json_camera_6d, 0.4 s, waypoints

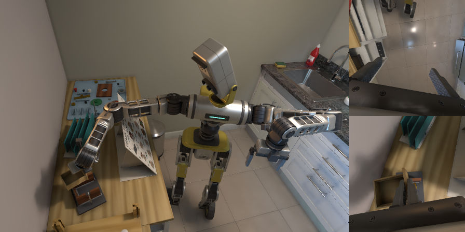R -421 227 997, -44 34 83, 73 -40 55, 5. L 355 197 889, -8 75 65, 99 13 -2, 110. Base. Camera 1047, 8 -75 -66
{"right": {"position": [-0.421, 0.227, 0.997], "rotation": [-0.519, -0.852, 0.075, 0.732, -0.397, 0.553], "gripper": 0.005}, "left": {"position": [0.355, 0.197, 0.889], "rotation": [0.102, -0.647, 0.756, 0.991, 0.129, -0.023], "gripper": 0.110}, "base": [0.000, 0.000, 0.000]}

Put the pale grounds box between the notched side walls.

{"right": {"position": [-0.372, 0.266, 1.048], "rotation": [-0.420, -0.896, 0.146, 0.829, -0.313, 0.463], "gripper": 0.000}, "left": {"position": [0.355, 0.197, 0.890], "rotation": [0.101, -0.647, 0.756, 0.991, 0.130, -0.022], "gripper": 0.110}, "base": [0.000, 0.000, 0.000]}
